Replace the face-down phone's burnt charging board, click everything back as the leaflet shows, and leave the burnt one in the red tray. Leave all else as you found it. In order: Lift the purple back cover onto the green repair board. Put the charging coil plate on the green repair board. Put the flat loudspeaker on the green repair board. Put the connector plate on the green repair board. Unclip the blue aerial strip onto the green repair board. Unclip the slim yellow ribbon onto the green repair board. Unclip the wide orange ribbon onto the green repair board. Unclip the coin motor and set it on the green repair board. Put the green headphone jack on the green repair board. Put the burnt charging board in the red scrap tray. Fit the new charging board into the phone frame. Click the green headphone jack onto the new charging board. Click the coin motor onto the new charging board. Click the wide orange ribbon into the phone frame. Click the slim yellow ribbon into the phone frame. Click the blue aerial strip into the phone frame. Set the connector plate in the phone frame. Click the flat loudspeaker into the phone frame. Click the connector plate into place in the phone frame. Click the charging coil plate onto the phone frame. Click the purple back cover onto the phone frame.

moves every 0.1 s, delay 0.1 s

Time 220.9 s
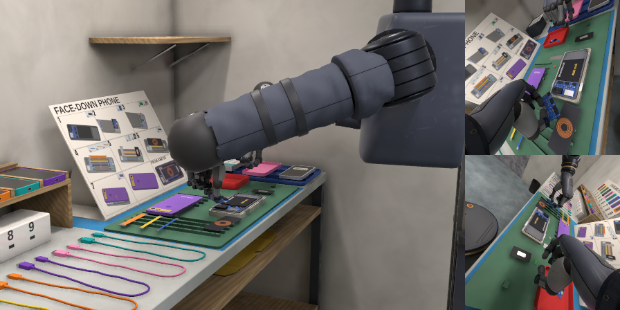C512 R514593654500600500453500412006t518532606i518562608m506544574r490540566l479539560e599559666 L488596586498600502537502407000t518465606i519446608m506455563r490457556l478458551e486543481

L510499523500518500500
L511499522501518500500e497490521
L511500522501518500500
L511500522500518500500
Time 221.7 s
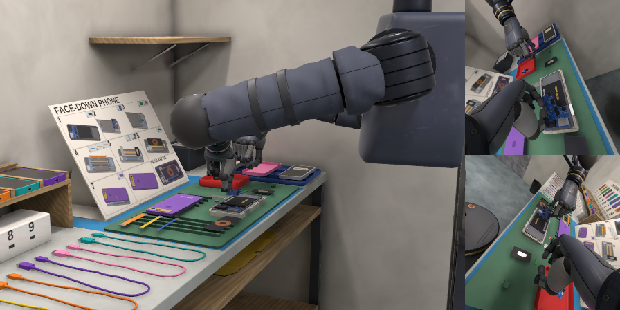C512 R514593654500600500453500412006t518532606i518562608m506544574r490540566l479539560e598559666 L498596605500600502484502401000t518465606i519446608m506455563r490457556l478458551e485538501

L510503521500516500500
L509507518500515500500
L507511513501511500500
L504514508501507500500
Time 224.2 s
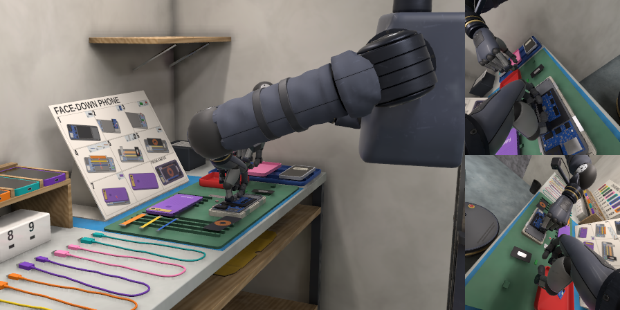C512 R514593654500600500453500412006t518532606i518562608m506544574r490540566l479539560e598559666 L502605615501600502458502409011t518472606i518437608m506456570r490459562l478460555e492545515

L500495500t501493498i501506498m500500497r500499498l501500500e498495500
L500492500t500499500i500499500m500500501r500500501l500500502e497492500
L500489500t500501501l500500502
Lm500500502r500500502l500500502
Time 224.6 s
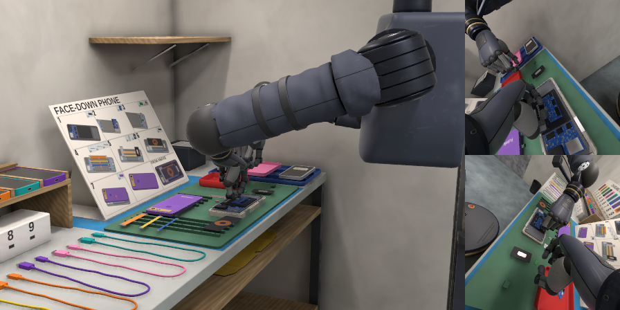C512 R514593654500600500453500412006t518532606i518562608m506544574r490540566l479539560e598559666 L502603615501600502458503409004t518467605i519440606m506456571r490459563l479461557e491543515

L500497499m500500501r500500501
hold
hold
hold
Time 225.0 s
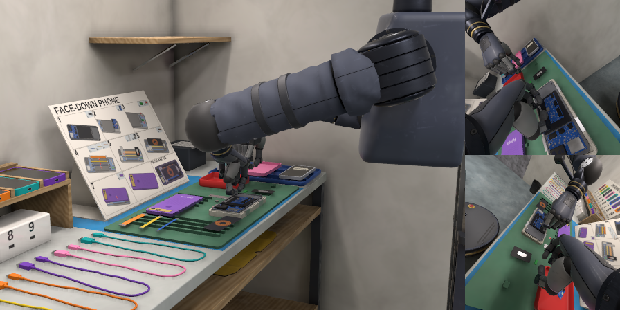C512 R514593654500600500453500412006t518532606i518562608m506544574r490540566l479539560e598559666 L502601615501600502458502409007t518469606i518437607m506457574r490460566l479461559e490542515

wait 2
L500491500t500503500i500498500
L500483500
L497483498500497500500
R500500498 L493489494500494500500
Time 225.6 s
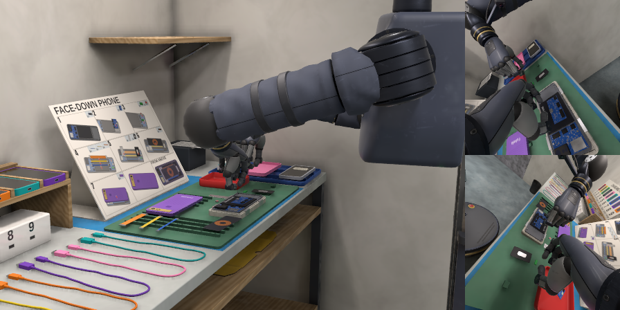C512 R514593654500600500453500412006t518532606i518562608m506544574r490540566l479539560e598559666 L502596615501600502458503409011t518471606i518435607m506457574r490460566l479461559e490540515

R498500493 L487495489500488500500
R496500485 L482498486500484500500
R492499473500501501500 L480499484500482499500
R489499464499502501500 L480500483500481499500e492490480
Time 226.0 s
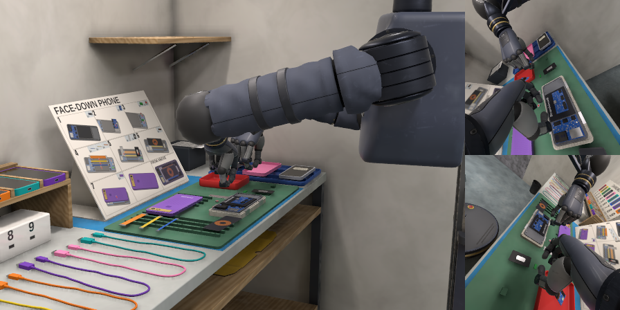C512 R513593650500600500453500412006t518532606i518562608m506544574r490540566l479539560e598560666 L496594611500600502476502403011t518472606i518435607m506457574r490460566l479461559e487537509

R488499459 L480500483500481500500e493490481
R488500458499501500500 L479499484499482500500
R487500458 L480500484499482500500
R487501459499501501500 L480500484500481500500
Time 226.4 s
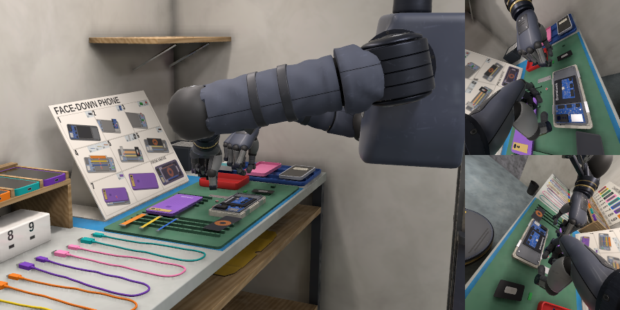C512 R508593633500600499451499413006t518532606i518562608m506544574r490540566l479539560e593565662 L487594604500600502504502400011t518472606i518435607m506457574r490460566l479461559e484534501

R489503462499502501500 L480500484500481500500
R491507466e488515485 L479500484499482500500
R493511475 L480500484499482500500
R495514484 L480500485500481500500
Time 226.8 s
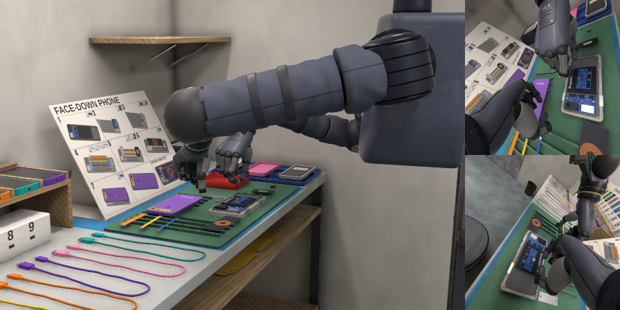C512 R503595617499600498450498414006t518532606i518562608m506544574r490540566l479539560e587570657 L479594597500600501530501405011t518472606i518435607m506457574r490460566l479461559e483534494

R498514493 L479500484500481500500
R500510498 L480500484499482500500
R500505500 L480500484499482500500
L480500485500481500500
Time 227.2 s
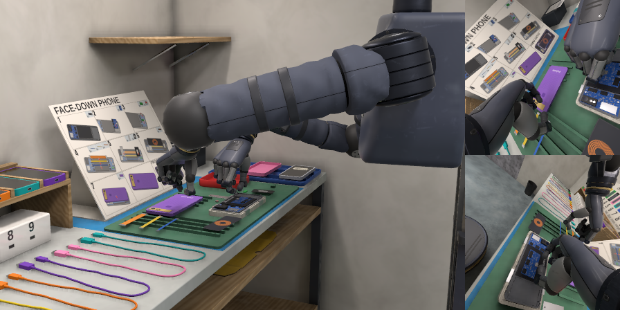C512 R502600614499600498450498414006t518532606i518562608m506544574r490540566l479539560e586573654 L470594590500600501555501417011t518472606i518435607m506457574r490460566l479461559e484536489

L480500484500481500500e500500494
L480500483499482500500e500499494
L480499484499482500500e500499497
L480500485499482500500e500500498
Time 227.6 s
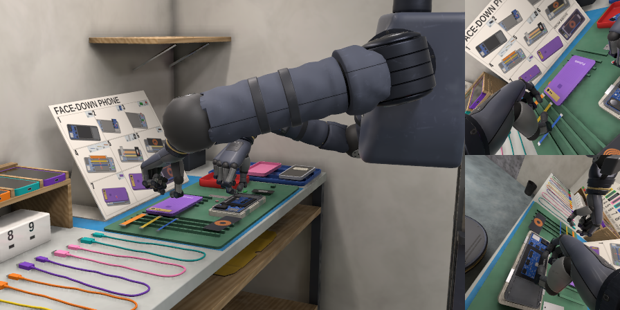C512 R502600614499600498450498414006t518532606i518562608m506544574r490540566l479539560e586573654 L460594582500600501578500438011t518472606i518435607m506457574r490460566l479461559e484536486

L481500485500483500500
L483500487500484501500
L488500490499489500500
L493500494499493500500
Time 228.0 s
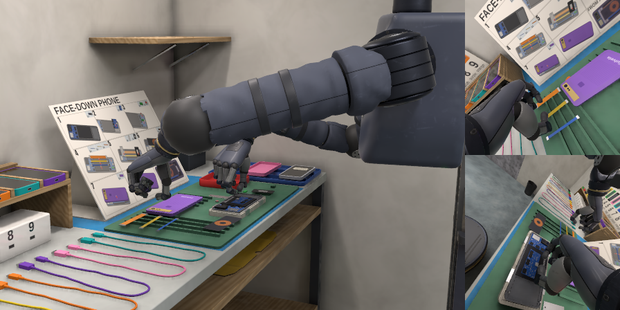C512 R502600614499600498450498414006t518532606i518562608m506544574r490540566l479539560e586573654 L453594577500600501589501455011t518472606i518435607m506457574r490460566l479461559e484537485

hold
hold
L500500500
hold
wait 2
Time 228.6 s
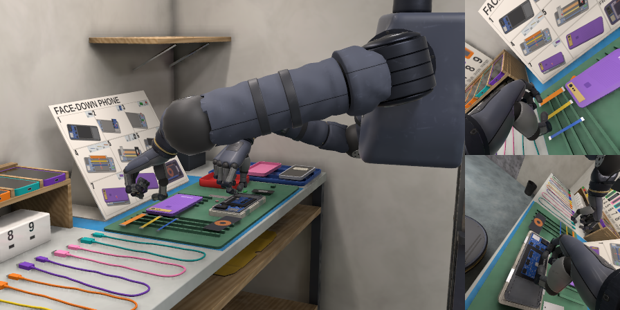C512 R502600614499600498450498414006t518532606i518562608m506544574r490540566l479539560e586573654 L452594576500600500591500459011t518472606i518435607m506457574r490460566l479461559e484537485

hold
R501506500
R502512500
R502512499
R500507500
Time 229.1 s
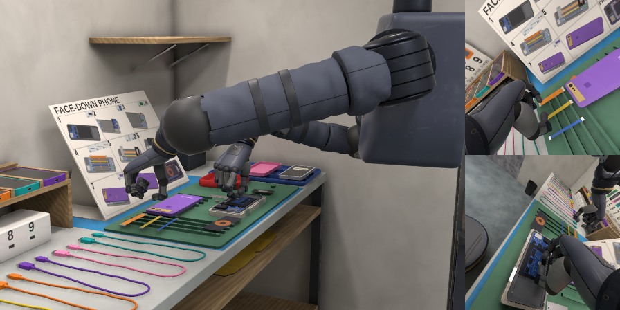C512 R503604614499600498450498414006t518532606i518562608m506544574r490540566l479539560e587574654 L452594576500600500591500459011t518472606i518435607m506457574r490460566l479461559e484537485

R500504500
R500503500
hold
hold
Rt500505500i500495500
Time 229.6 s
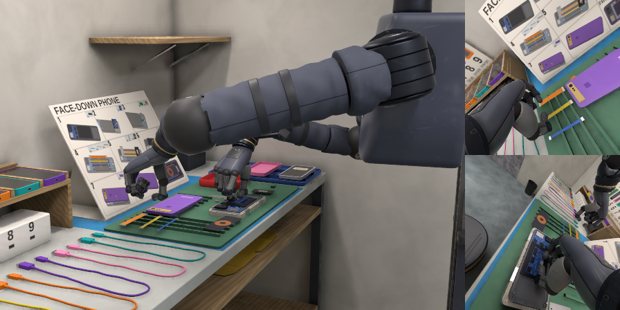C512 R503605614499600498450498414006t518532606i518562608m506544574r490540566l479539560e588574653 L452594576500600500591500459011t518472606i518435607m506457574r490460566l479461559e484537485

R500500500
hold
Ri501495500
Rt500496500
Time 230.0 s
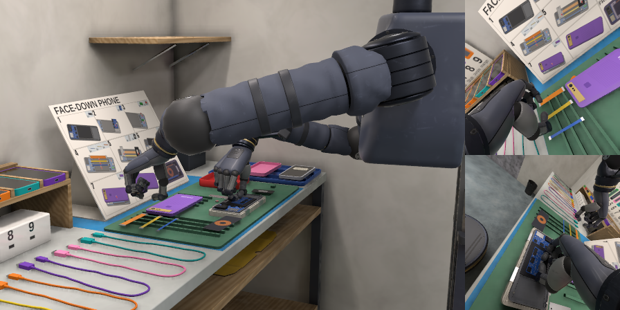C512 R503605614499600498450498414000t518536606i518558608m506544574r490540566l479539560e587574653 L452594576500600500591500459011t518472606i518435607m506457574r490460566l479461559e484537485

Ri500498500
Rt500501499i500499499r500500499l500500499
Rt500506498i500497498m500500497r500500497l501500498
R500499500t501508497i501495497l501500497
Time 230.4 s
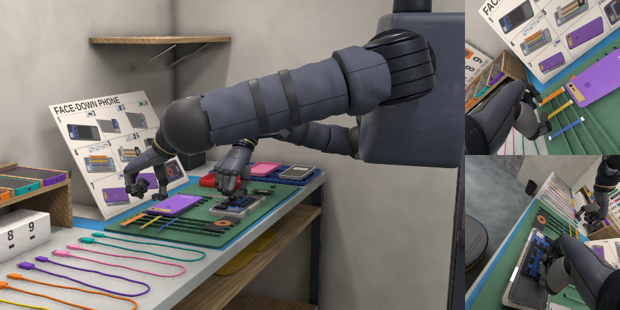C512 R503605614499600498450498414000t518534606i519555607m506544574r490540566l478539559e587574653 L452594576500600500591500459011t518472606i518435607m506457574r490460566l479461559e484537485

R500498500i501494497m500500497r500500497
R500497500t501507497m500500497r500500497l501500497
R500497500i501493497m500500497r500500497
R500496500m500500497r500500497l500500498
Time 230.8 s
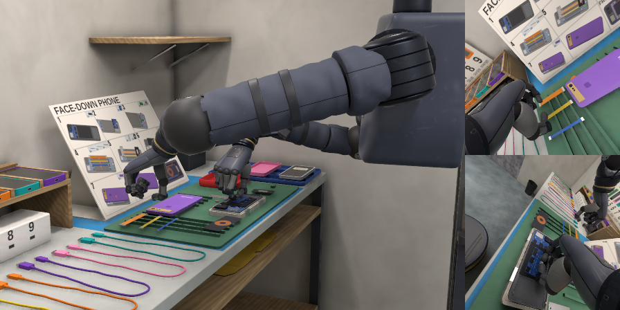C512 R503604614499600498450498414000t518535606i519555608m507544570r490540562l479539556e587574653 L452594576500600500591500459011t518472606i518435607m506457574r490460566l479461559e484537485

R500494500m500500497r500500497l500500498
R500493500
R500493500i501493496m500500497r500501498l500501498
R500495499
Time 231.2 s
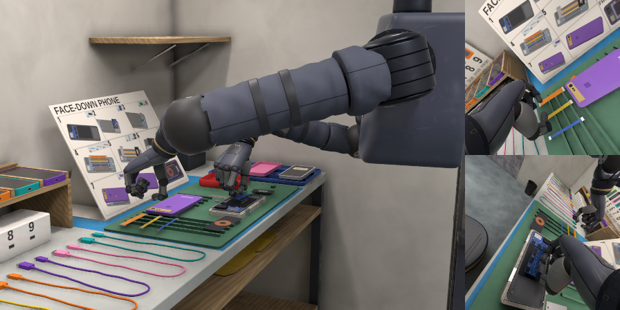C512 R503602614499600498450498414000t518535607i519555608m507544566r490540559l479539553e587574654 L452594576500600500591500459011t518472606i518435607m506457574r490460566l479461559e484537485

Rm500500497r500501498
hold
R500500500m500501498r499501499l500501499
hold
hold
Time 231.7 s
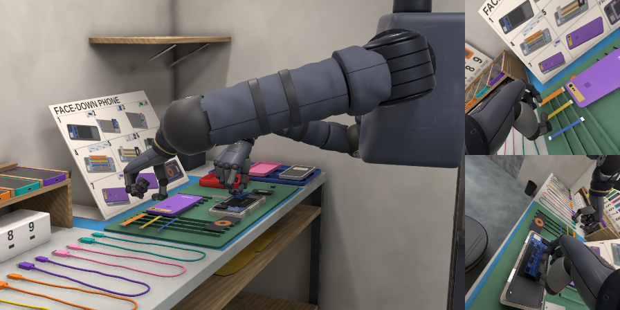C512 R503601614499600498450498414000t518535607i519555608m507545562r490542556l478542551e587573654 L452594576500600500591500459011t518472606i518435607m506457574r490460566l479461559e484537485

Rr500502499l500501499
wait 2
R500493500
R500487500
R501488501500503500500
R502492502500507500500
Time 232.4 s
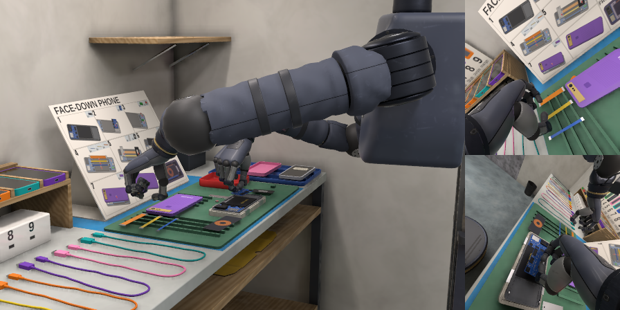C512 R503598614499600498449498414000t518535607i519555608m507545562r490543556l478542551e586572655 L452594576500600500591500459011t518472606i518435607m506457574r490460566l479461559e484537485

R503496504500512500500
R503499506500516500500
R504500507500518500500
R504500507500519500500
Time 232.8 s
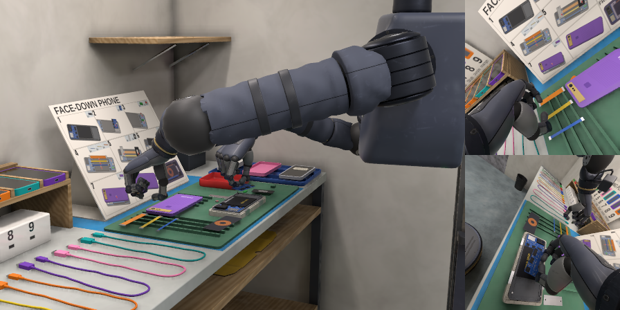C512 R503596616499600498436498423000t518535607i519555608m507545562r490543556l478542551e590572656 L452594576500600500591500459011t518472606i518435607m506457574r490460566l479461559e484537485

R504500507500519500500
R503500507500519500500e515505494
R503500506500519500500e514507493
R504500506500519500500e513506493
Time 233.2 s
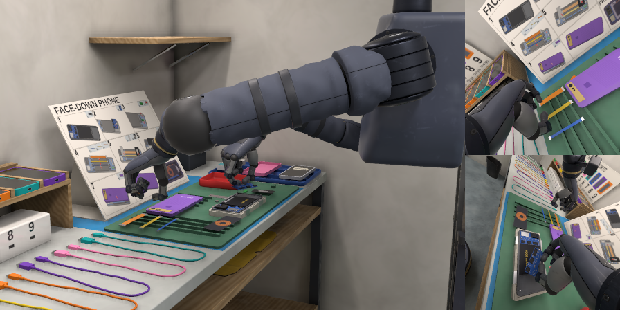C512 R505596619498600498416497446000t518535607i519555608m507545562r490543556l478542551e598574654 L452594576500600500591500459011t518472606i518435607m506457574r490460566l479461559e484537485

R504500506501518500500
R504500506501518500500
R504500506500519500500
R504500507500519500500
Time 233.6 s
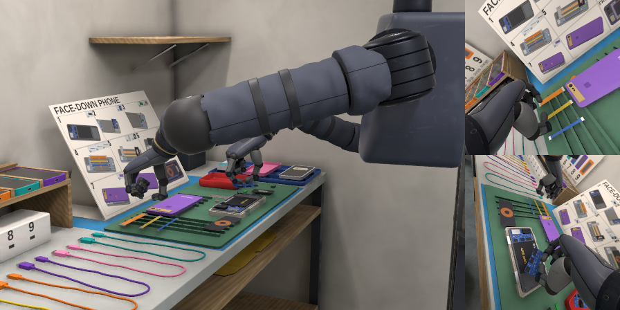C512 R507596622498600499404497471000t518535607i519555608m507545562r490543556l478542551e603577651 L452594576500600500591500459011t518472606i518435607m506457574r490460566l479461559e484537485

R503500507500519500500
R503500506500518500500
R504500506501518500500
R504500506501519500500
